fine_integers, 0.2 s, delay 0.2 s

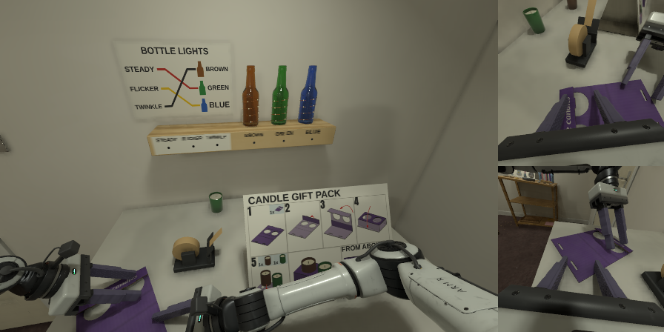R 414 103 818, 32 82 -48, 93 -36 2, 66. L 556 160 827, 16 -63 -76, -95 -30 4, 64. Base. Camera 153 -34 1361, 83 -32 -47, -36 -93 0
41412,10301,81798,-18852,-13156,-11418,6571,55604,16033,82679,20991,-15174,7416,6385,0,0,0

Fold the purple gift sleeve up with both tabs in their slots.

41450,10069,80722,-19157,-13079,-11077,6548,57711,17965,84792,20992,-15062,6954,7585,-5,-1,0
